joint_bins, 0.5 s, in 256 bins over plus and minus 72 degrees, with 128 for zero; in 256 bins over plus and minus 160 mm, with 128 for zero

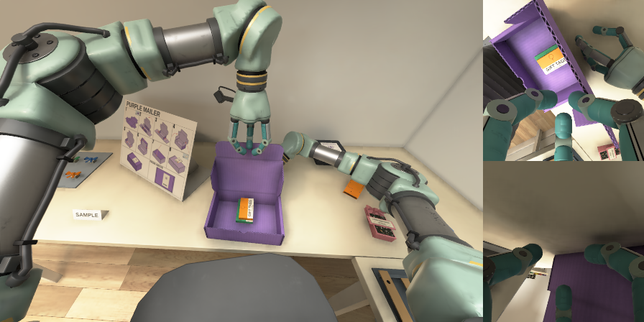R joints 72 39 -79 82 -80 80 11, 517 -89 37, -19 74 -65, -97 -5 23, 49, tips 0 -32 147, 28 16 146, -28 17 146. L joints 116 1 -87 78 -106 121 26, 449 -74 267, 0 0 -100, 98 -21 0, 16, tips 0 14 146, 14 -8 147, -15 -8 147. Torso joints 270. Base. Head -7 40. Camera 111 -12 514, 76 -9 -65, -12 -99 0

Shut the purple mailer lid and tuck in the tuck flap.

128 128 128 128 128 128 128 89 128 128 128 128 128 128 128 128 128 133 127 128 123 131 132 122 1 128 122 128 124 131 129 132 130 129 128 128 128 128 128 128
